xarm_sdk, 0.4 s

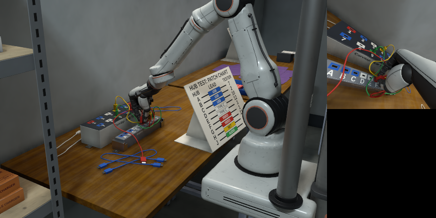R 646 -153 956, 5 -17 -98, 96 -27 9, 0, tips 15 54 175, 24 78 178, 9 64 89, -14 61 79, -31 59 72. Base. Camera -224 1035 1560, 50 -79 -36, -84 -54 1
arm.set_servo_cartesian([646.3, -152.9, 955.5, 174.6, 8.7, 73.2])
arm.set_gripper_position(0)
arm.move_thumb(14.7, 53.8, 175.0)
arm.move_index(24.4, 78.3, 178.4)
arm.move_middle(9.4, 64.4, 89.0)
arm.move_ring(-14.2, 60.9, 79.5)
arm.move_little(-31.0, 59.2, 71.9)
base.move(0.0, 0.0, 0.0)

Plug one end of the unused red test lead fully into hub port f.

arm.set_servo_cartesian([644.7, -149.3, 948.9, 172.7, 12.8, 69.1])
arm.move_thumb(23.0, 71.7, 168.9)
arm.move_index(27.4, 55.1, 169.3)
arm.move_middle(9.3, 64.4, 88.9)
arm.move_ring(-14.3, 61.2, 79.0)
arm.move_little(-30.3, 58.8, 72.5)
base.move(0.0, 0.1, 0.0)
